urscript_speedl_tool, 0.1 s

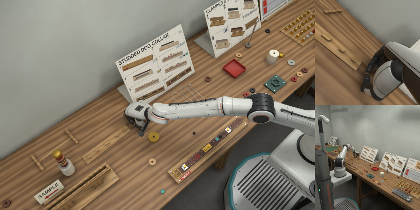R -119 1361 740, -7 100 4, -77 -8 64, 0, tips 25 51 155, 26 79 156, 9 62 98, -14 57 88, -30 57 79. Base. Camera 1361, 0 85 53, 100 0 0

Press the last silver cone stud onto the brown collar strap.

speedl(in_tool([0.002, 0.004, -0.013, 0.00, 0.00, 0.00]), a=5)
rq_move(255)
set_thumb([0.000, 0.000, 0.000])
set_index([0.000, 0.000, 0.000])
set_middle([0.000, 0.001, -0.017])
set_ring([0.001, 0.000, -0.014])
set_little([-0.008, 0.004, -0.012])
set_base([0.000, 0.000, 0.00])
